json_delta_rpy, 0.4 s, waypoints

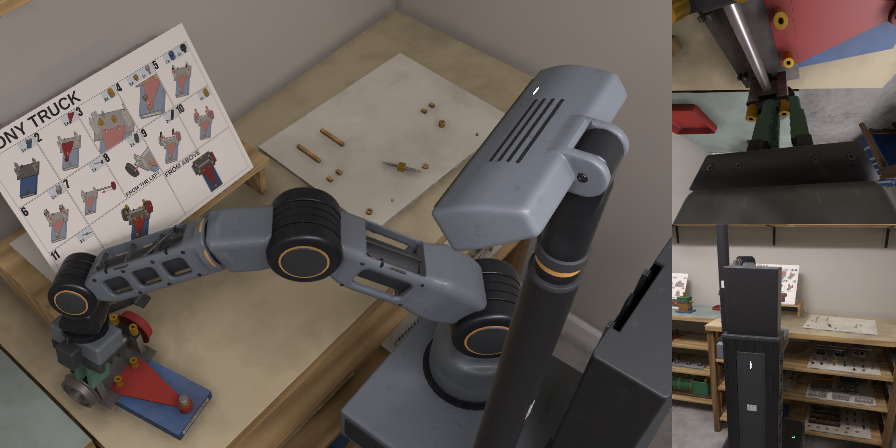R 507 406 100, -3 19 -98, -99 -15 0, 16. Base. Camera -185 659 1186, 41 -51 -76, -78 -63 0

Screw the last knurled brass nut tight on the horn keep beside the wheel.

{"arm": {"position": {"x": -0.5, "y": 0.4, "z": 0.0}, "rotation": {"roll": 0.0, "pitch": 0.0, "yaw": -0.2}, "grip": 0.00}, "base": {"forward": 0.1, "left": 0.0, "turn_left": 0.0}}
